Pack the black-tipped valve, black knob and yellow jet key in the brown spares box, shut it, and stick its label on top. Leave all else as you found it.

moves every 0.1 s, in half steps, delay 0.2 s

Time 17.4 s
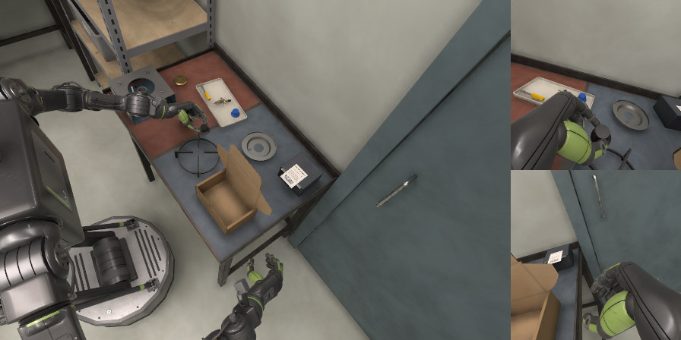C560 R531714292483564575597500522034t515523624i521571625m504571625r488572622l472574609e454673208 L479719410570562464451504413010t515471624i516435625m506455563r490457556l478458550e361714427

L523486401506514507500
L530488405506516509500
L537488405506516509500
L543488407507514511500e592498458
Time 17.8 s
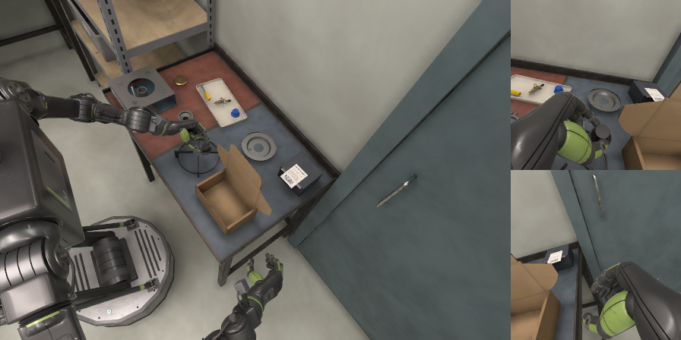C560 R531714292483564575597500522034t515523624i521571625m504571625r488572622l472574609e454673208 L483717387562567459442505419010t516471624i516435625m506455563r490457556l478458550e374719420

L549490412508514512500e598488457
L556492415510514514500e599480451
L561492417510514514500e595472445
L565492420510514514500e592464442
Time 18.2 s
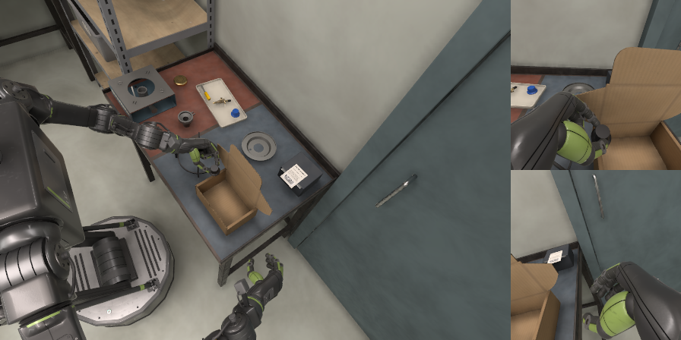C560 R531714292483564575597500522034t515523624i521571625m504571625r488572622l472574609e454673208 L493715366551574457433504426010t516471624i516435625m506455563r490457556l478458550e394719410

L568496422510512514500e587460439
L564498429508510512500e579452448
L555500442508510512500e569442465
L541504460506508509500e551444482
